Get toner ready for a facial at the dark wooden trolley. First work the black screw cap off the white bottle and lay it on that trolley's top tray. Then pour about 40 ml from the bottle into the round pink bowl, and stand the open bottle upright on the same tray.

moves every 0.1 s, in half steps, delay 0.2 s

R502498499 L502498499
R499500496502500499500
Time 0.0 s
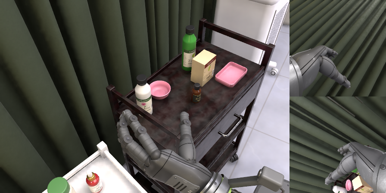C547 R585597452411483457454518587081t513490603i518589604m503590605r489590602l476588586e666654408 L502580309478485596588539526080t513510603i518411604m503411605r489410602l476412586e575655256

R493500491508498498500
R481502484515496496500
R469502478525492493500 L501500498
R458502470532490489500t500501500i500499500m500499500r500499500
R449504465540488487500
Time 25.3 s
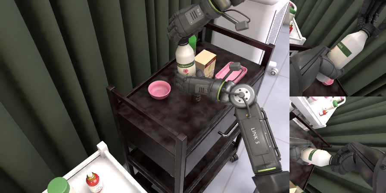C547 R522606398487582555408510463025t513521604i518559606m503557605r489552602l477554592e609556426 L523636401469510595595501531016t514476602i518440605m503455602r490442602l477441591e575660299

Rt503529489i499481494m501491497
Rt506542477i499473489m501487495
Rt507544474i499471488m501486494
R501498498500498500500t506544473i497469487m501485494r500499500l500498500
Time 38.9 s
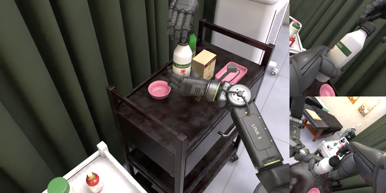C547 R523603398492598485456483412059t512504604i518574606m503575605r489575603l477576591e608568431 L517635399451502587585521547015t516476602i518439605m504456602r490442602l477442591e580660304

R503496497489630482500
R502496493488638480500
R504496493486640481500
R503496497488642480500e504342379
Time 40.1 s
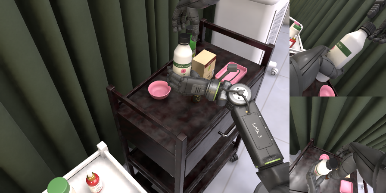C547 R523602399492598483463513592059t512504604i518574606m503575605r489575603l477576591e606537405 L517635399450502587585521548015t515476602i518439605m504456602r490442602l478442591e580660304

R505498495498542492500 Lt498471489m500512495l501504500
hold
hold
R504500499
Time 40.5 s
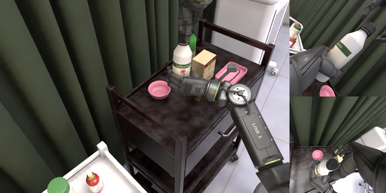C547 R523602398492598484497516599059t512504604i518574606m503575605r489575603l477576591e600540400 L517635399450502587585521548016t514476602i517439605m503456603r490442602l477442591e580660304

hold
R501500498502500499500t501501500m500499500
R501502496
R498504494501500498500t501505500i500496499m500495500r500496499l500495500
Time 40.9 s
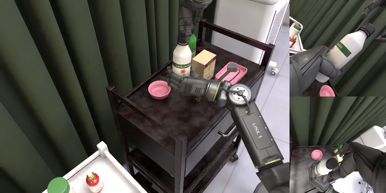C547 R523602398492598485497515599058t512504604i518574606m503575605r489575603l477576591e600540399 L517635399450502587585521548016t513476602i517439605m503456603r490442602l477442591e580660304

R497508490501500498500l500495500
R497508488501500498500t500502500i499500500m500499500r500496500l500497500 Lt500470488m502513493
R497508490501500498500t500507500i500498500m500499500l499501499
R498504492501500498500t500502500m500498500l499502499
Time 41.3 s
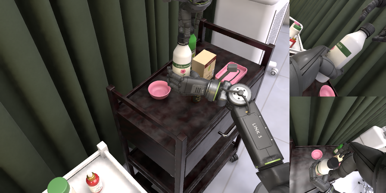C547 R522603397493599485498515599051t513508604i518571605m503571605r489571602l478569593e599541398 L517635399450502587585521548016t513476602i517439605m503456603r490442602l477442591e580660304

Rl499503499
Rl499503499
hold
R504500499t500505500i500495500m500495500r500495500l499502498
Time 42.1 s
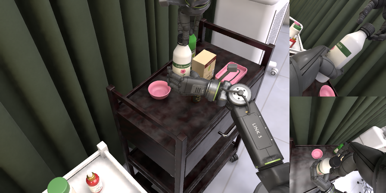C547 R522604396495599486498514599036t513515604i518564605m503564605r489564602l477570592e598542397 L517635399450502587585521548015t514476602i517439605m503456602r490442602l477442591e580660304

Rt499503500i500496500m500495500r500494500l500494500
Rt499503500i500496500m500495500r500494500l500494500
Rt500503500i500499500m500495500r500494500l500494500 Lm502512494l500503500
Rt500503500i500502500m500495500r500494500l500495500
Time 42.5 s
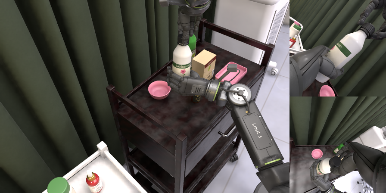C547 R522604396495599486498514599029t512518604i518560605m503558605r489558602l477564591e598542397 L517635399450502587585521548015t514476602i517439605m503456602r490442602l477442591e580660304

Ri500499500m500499500r500497500l500494500
Rt501509498i500495499m500498499 Ll501501500
hold
Rt500507499
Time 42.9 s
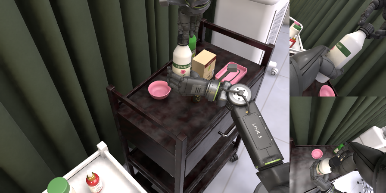C547 R522604396495599486498514599026t513520604i518560605m503557606r489553602l477556591e598542397 L517635399450502587585521548015t513476602i517439605m502456602r490442602l476442591e580660304

Rt500508498i499495499m500497498
Rt500510498i499494499m501496498
hold
Rt501511498i500492499m500494499r500499500l500498500
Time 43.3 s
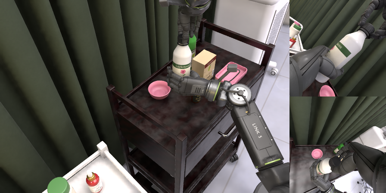C547 R522604396495599486498514599026t513520604i518560605m503558605r489553602l477556591e598542397 L517635399450502587585521548015t513476602i517439605m502456602r490442602l476442591e580660304

hold
R502498499500498500500t501512497
R502498499501484502500t501513497 L504498499499508498500
R501498498502468506500i499492498 L504500501499518496500e479500477
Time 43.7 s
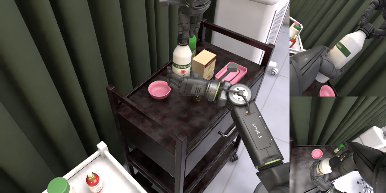C547 R522604396495599486498514599025t513520604i518559605m503557606r489552602l477554591e598542397 L517635399450502587585521548015t513476602i517439605m502456602r490442602l476442591e580660304

R503498497502448508500t500514496 L504500501496530495500
R504498499505434509500e535496557 L507500502496540495500
R504498499505424511500i500491498 L509500502496546495500l502503500
R502498499504420513500t499515496i500490498m501494498e540514578 L511498501498548492500
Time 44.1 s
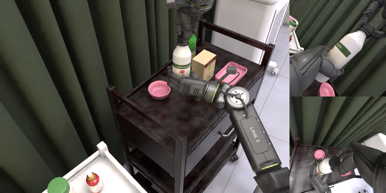C547 R522604396495599486473512596025t513521604i517559605m503557606r489552602l477554591e602540402 L518635399463504593591520536015t513476602i517439605m502456602r490442602l476442591e576660299

R502496499504420513500m501493497e542524582 L510498499498548492500
R503498497503420512500 L510498499496550493500
R504498499503420512500 L510498497496550495500
R503498497503418512500 L508498498496550495500
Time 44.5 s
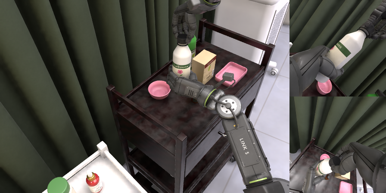C547 R522604396495599486434507575024t513521604i518559606m503557605r489552602l477554591e608543415 L520635400489506599598516510015t513476602i517439605m502456602r490442602l476442591e566658290

R502498499504418513500e534536561 L510498497496548493500
R502498499504420513500 L509498495496548493500
R502498499504420513500 L507498496494548493500
R502498499504420513500 L507500494495548495500
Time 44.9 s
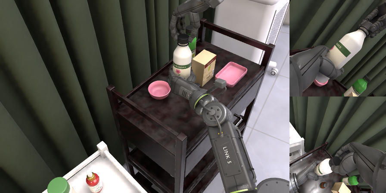C547 R522604396495599486407500537024t512521604i518559605m503557605r489552602l477554591e614548425 L522635400516507598598512483015t513476602i517439605m502456602r490442602l476442591e552651281

R502498501504418513500 L507500494495548495500
R502498501504418513500 L507500494496550493500
R502498499504418513500 L506498492496550493500
R502498499504420513500e487572520 L504498493494548493500
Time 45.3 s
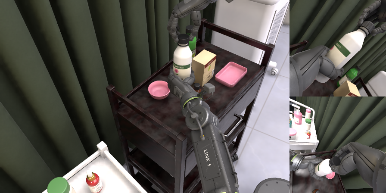C547 R522604396495599486401494492024t512521604i518559606m503557605r489552602l477554591e617558433 L525636399543507590590508457015t513476602i517439605m502456602r490442602l476442591e539639277

R502498499504418513500 L504498491495548495500
R502498499504418513500 L504498493495548495500e449420525
R502500499504418513500 L504498493495548495500
R502500499504418513500 L506500492494548493500
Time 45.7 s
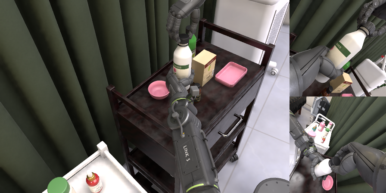C547 R522604396495599486415488449024t512521604i518559606m503557605r489552602l477554591e615569436 L526635398565506575575505434015t513476602i517439605m502456602r490442602l476442591e529625278

R504500499504418513500e448530469 L506500492494550493500
R503500497503418512500 L506500492495550495500
R503498497503426512500 L504498493495546495500
R503498497503436510500e447496452 L505498495495538497500
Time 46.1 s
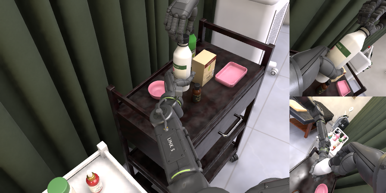C547 R522604397494599486447485416024t512521604i518559606m503557605r489552602l477554591e607576432 L527636396583504555555501417015t513476602i517439605m502456602r490442602l476442591e525617284

R504492499502456508500 L505498496495526497500
R504486499e480474474
R504480501e491472484
R504478501t502516496e494472487
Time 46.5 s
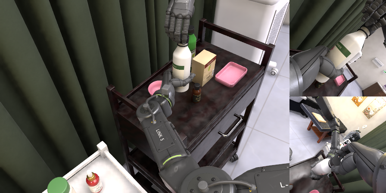C547 R522603396494599485475484405025t511521604i518558605m503557605r489552602l477554591e601575426 L528635395592503540540498408015t513476602i517439605m502456602r490442602l476442591e524614290

R504482501
hold
hold
hold
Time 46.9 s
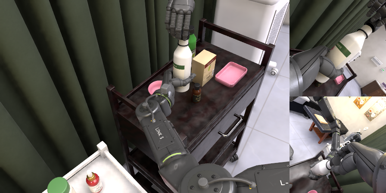C547 R522601397494599486475484404024t512521604i518559606m503557605r489552602l477554591e601571425 L528635395592503539540498408015t513476602i517439605m502456602r489442602l476442591e524614290

L502498499501500502500m502512495l500503500
hold
Lm502511495
Lm500510496
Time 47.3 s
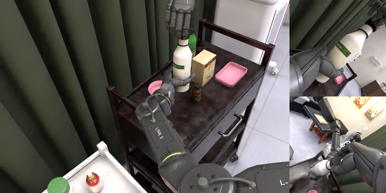C547 R522601397494599486475485404024t512521604i518559606m503557605r489552602l477554591e601571425 L528635395592504539540498408016t513476602i518439605m504456603r490442602l477441591e524614290

Li499508499m501511495l500503500
Lm502513494l500502500
L504496501m499510495l500503500
R504500499 Li500507499m499509496l499504500
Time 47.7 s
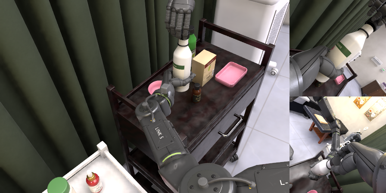C547 R522601397494599486475485404024t512521604i518559606m503557605r489552602l477554591e601571425 L528636395592504539540498408016t513476602i517440605m505455603r490442602l477441591e524614290

Lm500511495
Lt501471488m501512494l501502500
hold
R504498499t503516495i499490497m501494498
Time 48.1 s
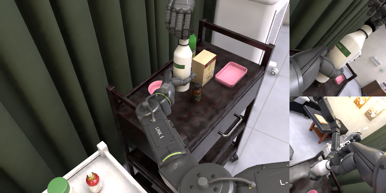C547 R522601397494599486475485404024t512521604i518559606m503557605r489552602l477554591e601571425 L528635395592504539540498408015t513475602i517440605m504455603r490442602l476441591e524614290

Lm499509497l500505499
R506496500500502500500
R506494500502506499500
R513490503501512498500 Lm500512494l499502500
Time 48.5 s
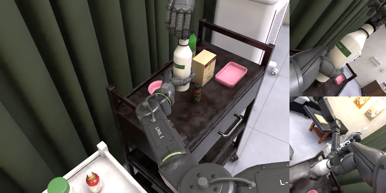C547 R522601397494599486474485405024t514521604i518559605m504557605r489552602l477554591e601571426 L528635395592504539540498408015t513475602i517440605m504455604r490442602l477442591e524614290

R521486509503522497500
R537486515503530497500 Lm501513493
R553490520505538495500t500516496
R570500526505542495500
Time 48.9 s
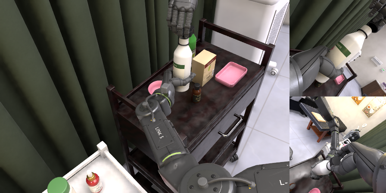C547 R525599398494599488465487407024t514521604i518559605m504557605r489552602l477554591e606569430 L528635395592504539539498408015t513475602i517439605m502456603r490442602l476442591e524614290

R579510530505544495500e600476555
R585528530505546495500
R585548528504546493500
R584570524504546493500
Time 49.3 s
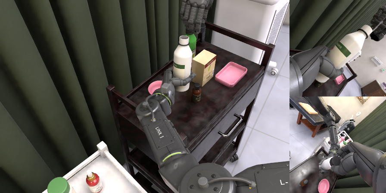C547 R536601403495600493443491419025t513521604i518559605m504557605r489552602l477554591e623565439 L528635395592504539539498408015t513475602i517439605m503456603r490442602l476442591e524614290

R581590521504544493500e587502530
R576602518505544495500
R571612516505542495500
R561616512505536495500
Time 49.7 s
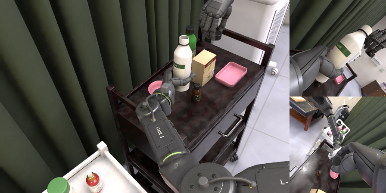C547 R549614407497600497423496436025t513521604i518559605m504557605r489552602l477554591e638565444 L528635395592504539540498408015t513475602i517439605m503456603r490442602l476442591e524614290

R552622508503530495500
R538626504503522497500
R527632501501514498500e495556512
R518634499501508498500e487574512
